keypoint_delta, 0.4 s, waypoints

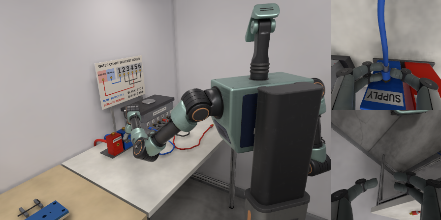R 516 667 1192, -5 93 37, -98 3 -20, 30, tips 0 -24 129, 12 23 130, -12 23 131. L -254 625 1230, -19 94 30, -65 11 -76, 11, tips 0 16 129, 12 -12 130, -12 -14 131. Base. Camera 689, -2 34 94, 100 6 0

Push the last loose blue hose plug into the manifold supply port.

R499500501504500500495501499t500500500i500500500m500500500 L500499501505498509490501492t500485491i500512494m500511494 B500501500
